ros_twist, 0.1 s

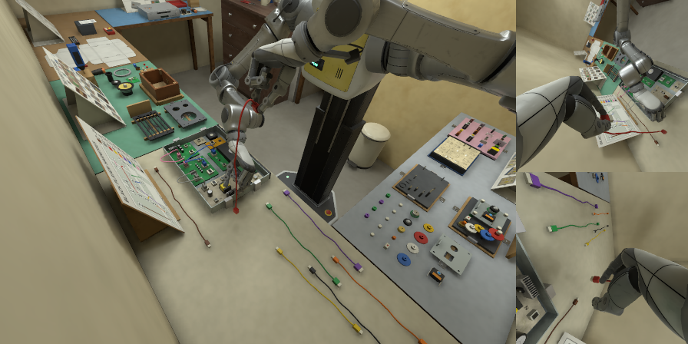R 619 92 143, 68 15 -72, -21 98 0, 18, tips 15 26 134, 17 75 135, 7 47 80, -11 44 71. L 587 149 476, 42 -3 -91, 8 100 0, 3, tips 16 -36 134, 17 -62 136, 7 -49 67, -11 -47 60. Base. Camera 896 491 760, -47 -48 -74, -77 63 7

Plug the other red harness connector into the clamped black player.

right_twist: {linear: {x: -0.008, y: 0.135, z: -0.059}, angular: {x: 0.03, y: -0.03, z: -0.24}}
right_gripper: {position: 0.018}
right_thumb: {thumb_x: 0.000, thumb_y: 0.000, thumb_z: 0.000}
right_index: {index_x: 0.000, index_y: 0.000, index_z: 0.000}
right_middle: {middle_x: 0.000, middle_y: 0.000, middle_z: 0.000}
right_ring: {ring_x: 0.000, ring_y: 0.000, ring_z: 0.000}
left_twist: {linear: {x: -0.001, y: 0.004, z: 0.000}, angular: {x: 0.00, y: 0.00, z: 0.00}}
left_gripper: {position: 0.000}
left_thumb: {thumb_x: 0.000, thumb_y: 0.000, thumb_z: 0.000}
left_index: {index_x: 0.000, index_y: 0.000, index_z: 0.000}
left_middle: {middle_x: 0.000, middle_y: 0.000, middle_z: 0.000}
left_ring: {ring_x: 0.000, ring_y: 0.000, ring_z: 0.000}
cmd_vel: {linear: {x: 0.000, y: 0.000}, angular: {z: 0.00}}
